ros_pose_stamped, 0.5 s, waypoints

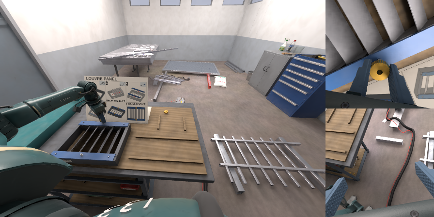R 348 -391 289, 53 48 -70, 64 -77 -5, 110. L 440 517 96, 0 0 -100, 40 92 0, 28. Base. Camera 111 28 538, 75 26 -61, 32 -95 0
right_pose: {position: {x: 0.3478, y: -0.3911, z: 0.2887}, orientation: {x: -0.870, y: -0.305, z: -0.356, w: 0.151}}
right_gripper: {position: 0.1100}
left_pose: {position: {x: 0.4396, y: 0.5167, z: 0.0958}, orientation: {x: -0.206, y: -0.979, z: -0.001, w: 0.001}}
left_gripper: {position: 0.0282}
base: {forward: 0.0000, left: 0.0000, turn_left: 0.000}

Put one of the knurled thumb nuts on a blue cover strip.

right_pose: {position: {x: 0.3489, y: -0.3909, z: 0.2884}, orientation: {x: -0.871, y: -0.305, z: -0.356, w: 0.151}}
left_pose: {position: {x: 0.4371, y: 0.5179, z: 0.0780}, orientation: {x: -0.206, y: -0.978, z: 0.004, w: -0.001}}
left_gripper: {position: 0.0001}
